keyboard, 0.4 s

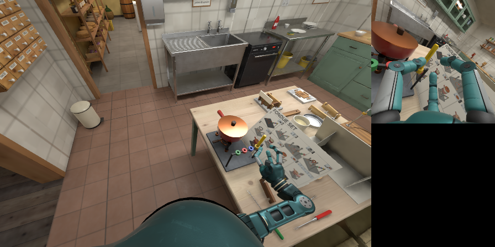R 403 596 347, 20 4 98, 98 -8 -20, 36, tips 0 -26 152, 23 13 153, -23 13 153. Base. Head 9 49. Camera 1643, 0 75 66, 100 0 0

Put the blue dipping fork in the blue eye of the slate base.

> d7 f18 s6 k6 q2 l15
